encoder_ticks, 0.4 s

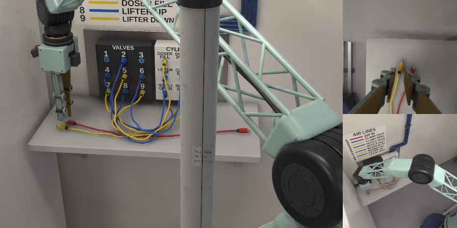R joints -43 60 67 1 51 -42, 759 680 67, 1 3 -100, 99 -11 0, 22. Torso joints 244. Camera -681 174 856, 87 10 -48, 11 -99 -1
1563,2735,2809,2064,2631,1569,22,244

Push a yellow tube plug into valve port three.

1562,2754,2808,2063,2612,1637,22,244
